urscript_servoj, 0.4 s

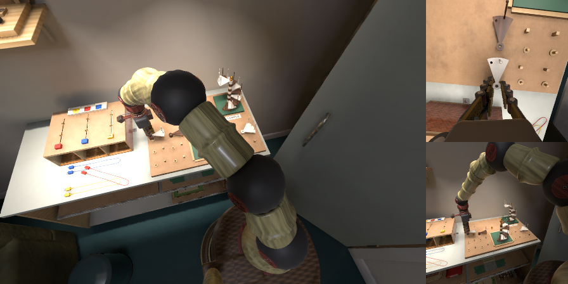R joints -35 35 24 71 0 49 113, 601 395 75, 0 1 -100, -98 -20 -1, 17. Torso joints 251. Camera 45 185 876, 49 -10 -86, -19 -98 1
servoj([-0.6037, 0.6161, 0.4179, 1.2422, 0.0047, 0.8509, 1.9699])
rq_move(222)
set_torso([0.251])

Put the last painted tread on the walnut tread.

servoj([-0.5641, 0.4494, 0.3977, 1.3381, 0.0051, 0.9439, 1.7127])
rq_move(255)
